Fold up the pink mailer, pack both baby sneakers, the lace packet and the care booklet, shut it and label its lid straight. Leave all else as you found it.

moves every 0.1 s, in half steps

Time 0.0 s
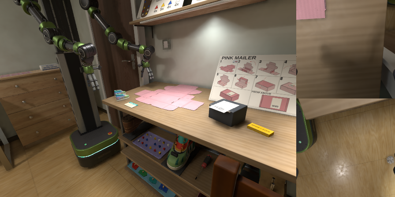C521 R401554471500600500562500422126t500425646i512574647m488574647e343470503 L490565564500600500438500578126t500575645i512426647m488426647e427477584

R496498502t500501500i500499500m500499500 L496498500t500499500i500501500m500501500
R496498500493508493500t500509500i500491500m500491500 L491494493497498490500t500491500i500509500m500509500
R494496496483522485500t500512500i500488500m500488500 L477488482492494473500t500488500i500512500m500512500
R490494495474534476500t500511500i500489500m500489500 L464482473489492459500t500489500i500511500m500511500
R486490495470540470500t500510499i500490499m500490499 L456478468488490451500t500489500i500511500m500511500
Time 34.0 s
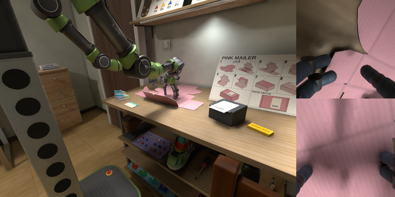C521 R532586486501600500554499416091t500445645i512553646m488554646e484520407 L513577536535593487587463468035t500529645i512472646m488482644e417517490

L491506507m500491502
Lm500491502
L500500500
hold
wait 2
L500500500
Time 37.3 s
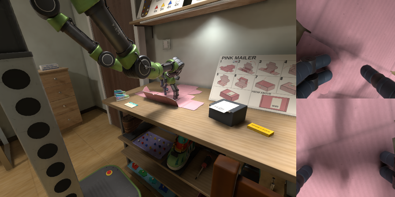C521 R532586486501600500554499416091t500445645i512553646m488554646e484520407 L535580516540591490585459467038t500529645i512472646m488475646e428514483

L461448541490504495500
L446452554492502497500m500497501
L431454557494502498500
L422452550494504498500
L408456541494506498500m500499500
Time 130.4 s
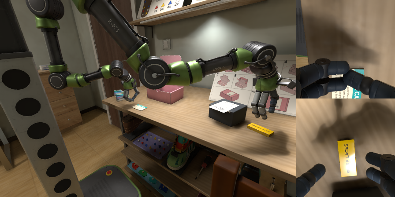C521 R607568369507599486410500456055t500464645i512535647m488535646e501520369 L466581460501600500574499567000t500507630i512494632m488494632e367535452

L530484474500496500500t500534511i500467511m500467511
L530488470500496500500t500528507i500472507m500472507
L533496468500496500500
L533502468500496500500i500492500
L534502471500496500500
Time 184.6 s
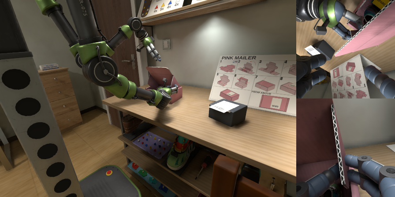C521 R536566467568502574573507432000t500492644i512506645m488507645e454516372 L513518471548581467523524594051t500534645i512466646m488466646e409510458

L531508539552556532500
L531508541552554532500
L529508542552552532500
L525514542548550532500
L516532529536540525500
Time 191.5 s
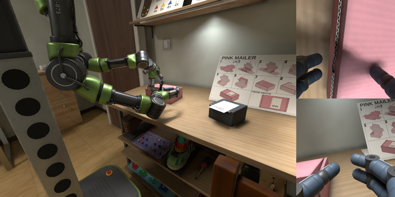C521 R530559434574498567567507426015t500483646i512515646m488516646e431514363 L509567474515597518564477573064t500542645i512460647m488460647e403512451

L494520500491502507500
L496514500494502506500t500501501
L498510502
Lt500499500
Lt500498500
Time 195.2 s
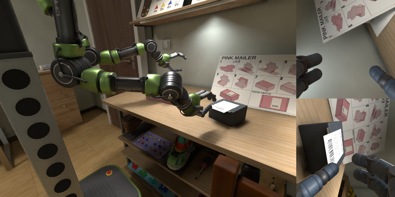C521 R558560383585521549518402511018t500482646i512517646m488517646e431514372 L551531478596526509473594521064t500541645i512460647m488460647e416507457

R523556518
R536564525 L498498500500498500500
R540550525
R542528525
R536510523
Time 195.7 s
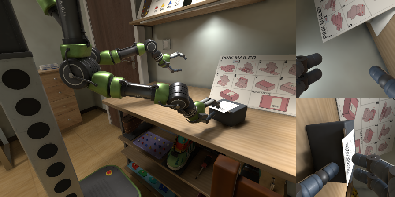C521 R566571388585521548518402510018t500482646i512517646m488517646e440515369 L551531478596526509473594521064t500541645i512460647m488460647e416507457

R523500514 L496498500
hold
hold
hold
Rt500505500i500496500m500496500
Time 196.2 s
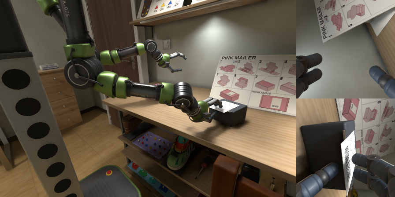C521 R569572389585521548518402511018t500482646i512517646m488517646e443516369 L550531478596526509473594521064t500541645i512460647m488460647e416507457

hold
R498498502t500505500i500496500m500495500
Rt500505500i500495500m500495500
Rt500505500m500495500
Rt500505500i500495500m500495500
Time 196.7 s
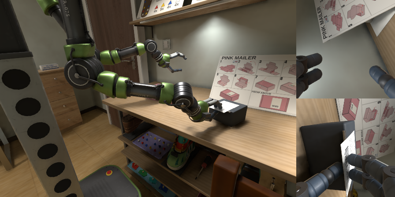C521 R569572390585521548518402511003t500490646i512510646m488510647e443516369 L551531478596526509473594521064t500541645i512460647m488460647e416507457

Rt500505500i500495500m500495500
Rt500504500i500495500m500495500
Rt500502499i500499499m500499499
Rt500506497i500496498m500496498
Rt500511494i500493496m500492496
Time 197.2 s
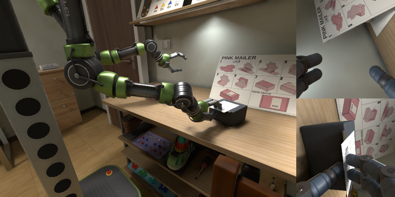C521 R569572390585521548518402511000t500493646i512508647m488508647e443516369 L551531478596526509473594521064t500541645i512460647m488460647e416507457

Rt500513493i500490495m500490495
Rt500512494
Ri500490496m500490496
R496498498
R490492495
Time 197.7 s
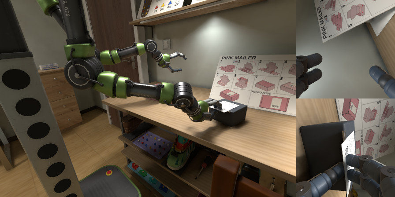C521 R569572390585521548518402511000t500494645i512507646m488507646e443516369 L551531478596526509473594521064t500541645i512460647m488460647e416507457

R485484493
R473470486i500491496
R460454479
R454436474
R452430474 L496498500
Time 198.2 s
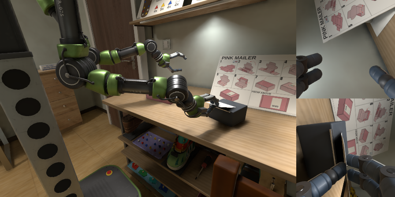C521 R563564386585521548519402511000t500495644i512507646m488507646e436515370 L550531477596526509473594521064t500541645i512460647m488460647e416507457

R465448483
R483472493
hold
hold
hold
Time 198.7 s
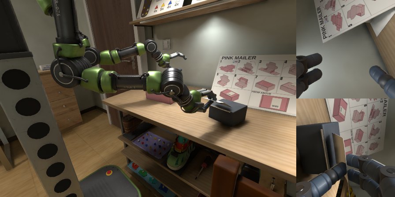C521 R559558384585521548518402511000t500495644i512507646m488507646e431514371 L551531478596526509473594521064t500541645i512460647m488460647e416507457

R497480536498494502500 L492500505482484499500t500496500i500504500m500504500
R494466576496486504500 L485502513464470497500t500488500i500512500m500512500
R487462613494480506500 L480508519450458496500t500488500i500512500m500512500
R476472628493476507500 L480510520446454498500t500488500i500512500m500512500
R463480633495476508500 L480512519444452500500t500488500i500512500m500512500
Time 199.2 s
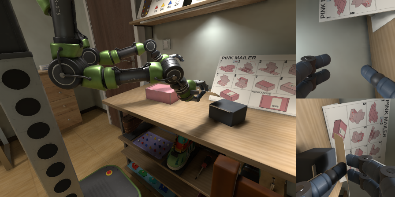C521 R557552404578527557521404517000t500495644i512507646m488507646e431514368 L548532481592529526474595485037t500528646i512473647m488473647e415507457

R453482633500478506500 L483512515446452500500t500488500i500512500m500512500
R438482627502480506500 L483512511448452502500t500494500i500505500m500505500
R426480621506480506500 L483512507448452502500t500492497i500507498m500507498
R413480613507482507500 L486508503450450504500t500497500i500503500m500503500
R405480607509484507500 L486508501450448504500t500493497i500506498m500506498
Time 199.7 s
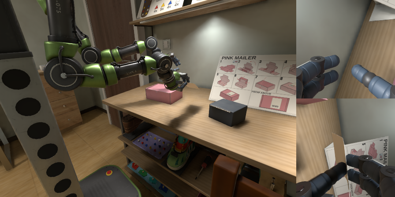C521 R542549432568529568523404518000t500495644i512507646m488507646e431514360 L544536483578545544487579441015t500516645i512484646m488484646e417506457

R396484600509486509500 L490504499452446504500t500484494i500512496m500512496
R394484596509486509500 L492504499454446502500t500499500i500501500m500501500
R394490598 L492502501456446502500t500493497i500507498m500507498
R401494604502494498500 L492504503456444502500t500508504i500496503m500496503
R421502614499498488500t500509496i500490496m500490495 L491506507456444500500t500499500i500501500m500501500
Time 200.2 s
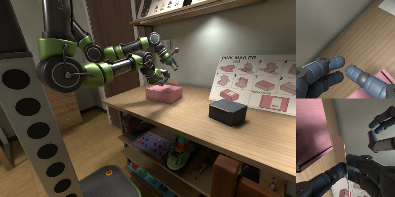C521 R520546455562528573525404516000t500495644i512507646m488507646e433513351 L542537484555564553517553417003t500510643i512489645m488490645e423503458

R444510618497502482500 L491510511456442500500t500507503i500496502m500495502
R472524604499502482500 L489512515456444500500t500504502i500497501
R493538582501500486500 L485516517454444500500
R500552544 L483520517454446498500
R499558516500498496500 L481522515454446498500
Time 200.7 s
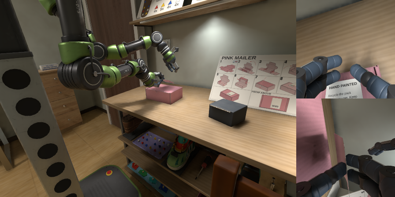C521 R516554473566521572514402516000t500494645i512507646m488507646e444515358 L539542487533582546554524419011t500515645i512486646m488486646e426501460

R494558500 L479522512454448500500
R492552495 L479520512454450500500
R494534496500500500500 L481518511458456501500
L485516511464462499500
L487514509470470500500
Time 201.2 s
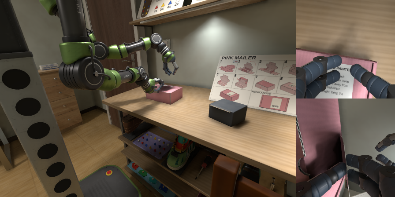C521 R515562473566521572514402515000t500494645i512507646m488507646e445515359 L535547489520594526579500439011t500515645i512486646m488486646e427500464

L490510505476476500500
hold
L496500500494494500500
hold
hold
hold
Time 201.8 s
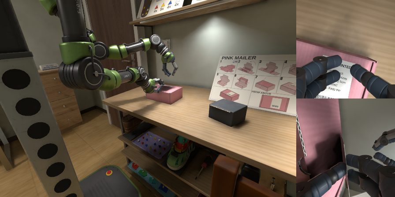C521 R515562473566521572514402516000t500494645i512507646m488507646e445515359 L535548490518596520584495446011t500515645i512486646m488486646e426500465

R500498506500502500500 L496520498
R501498510500504500500 L493542493500498500500
R501498510 L491560491
R500498506 L491564491
L491562491
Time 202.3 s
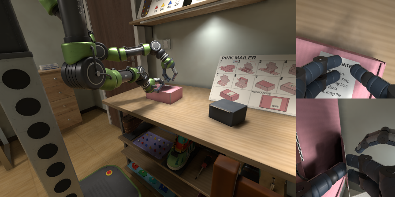C521 R515562474567521571515402515000t500494645i512507646m488507646e445515360 L533558489517597520585496447011t500515645i512486646m488486646e425501465

L491554491
L493540493
L494530496500502500500
L496520498
L498514500
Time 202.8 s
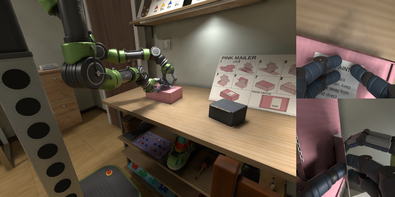C521 R515562474567521571515402515000t500494645i512507646m488507646e446515360 L533566488517597520584496446011t500515645i512486646m488486645e425501464

hold
Lm500499502
hold
Lm500499503
hold
Rt500507497i500492496m500493497 Lm500498503
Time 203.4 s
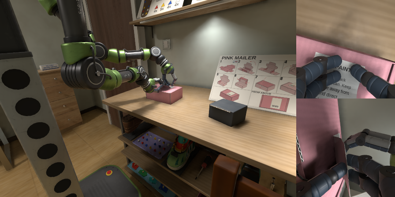C521 R515562474567521571514402515000t500494645i512507646m488507646e446515361 L533566488517597519584496446011t500515645i512486646m488487646e426501464

R502490502494502506500t500502499i500497499m500498499
R502482504487502513500t500499500i500501500m500501500
R504482504485500515500t500498500i500502500m500502500 Lm500497503
R504490504487498513500t500497500i500504500m500504500
R504496504491498507500t500496500i500505500m500505500
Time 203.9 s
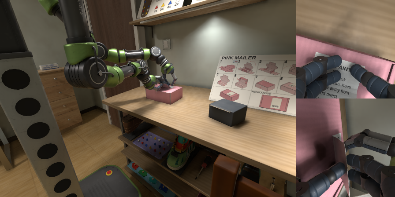C521 R516560475565533569522405524001t500492645i512510646m488509646e447516363 L533566488517597519584496446011t500515645i512486646m488487646e426501465

R504498504496500506500t500490500i500508500m500508500
R500500502496500504500t500488500 Lm500496503
Rt500489500
R498500500498500502500t500493500
R500498500t500496500 Lm500496503
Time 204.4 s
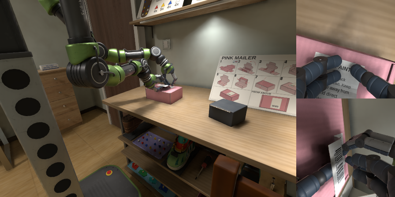C521 R516560475564536568524407526021t500478645i512516646m488516646e447516365 L533566488517597519584496446011t500515645i512486646m488487646e426501464

hold
Rt500500501 Lm500495503
Rt500502500
Rt500503500
Rt500503500
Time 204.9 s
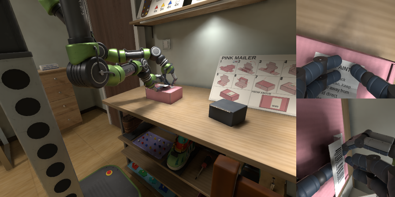C521 R516560475564536568525407526021t500478645i512517646m488516646e447516365 L533566488517597519584496446011t500515645i512486646m488487646e426501465

Rt500503500
R500502498t500503500
Lm500494503
hold
hold
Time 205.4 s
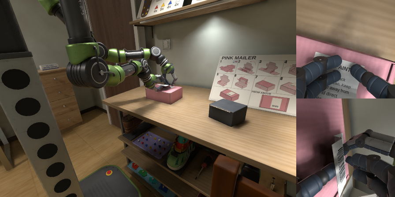C521 R516560475564536568525407526017t500482645i512517646m488516646e447516365 L533566488517597519584496446011t500515645i512486646m488487646e426501465

R496498496
R493498491
R485498483t500500501
R480500476 Lm500494503
R470500468 Lm500493503
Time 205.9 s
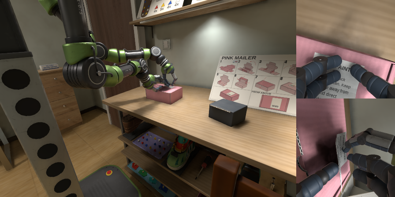C521 R514560472564536568525407526018t500482646i512517646m488516646e446516362 L533566488517597519584496446011t500515645i512486646m488487647e426501464

R463500461
R452504448t500500499
R446506444
R459506457
R480504478
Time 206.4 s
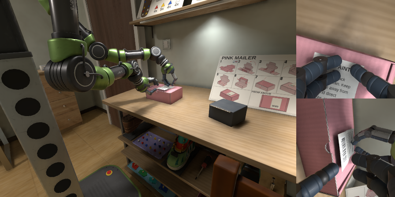C521 R505561462564536568525407526017t500482645i512517646m488516646e442514350 L533565488517597519584496446011t500515645i512486646m488486646e426501465

Lm500493503
hold
hold
hold
R493518491500498500500 L496500500502498498500
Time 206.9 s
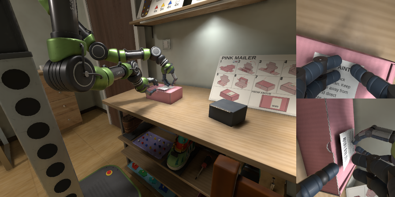C521 R504561462564536568525407526017t500482645i512517646m488516646e442513349 L533566488517597519584496446011t500515645i512486646m488486646e426501465

R487538485500496498500 L494488496502498496500
R487560483502496498500 L483474485
R493566491504498496500 L468466469500502498500
R504558502504500496500 L454470452498504500500m500503498
R511542515506500494500 L444482443498506502500m500505497
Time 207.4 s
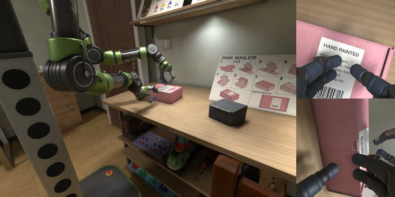C521 R503574460564533570522406524017t500482645i512517646m488516646e441513348 L527561482519596519584495446013t500515645i512486646m488482648e419505462

R518524522506500494500 L448498446498504504500m500505497
R518514522 L457512456m500503499
R513508515504502498500 L474524472
R509504511 L485530485500498500500
L494528496
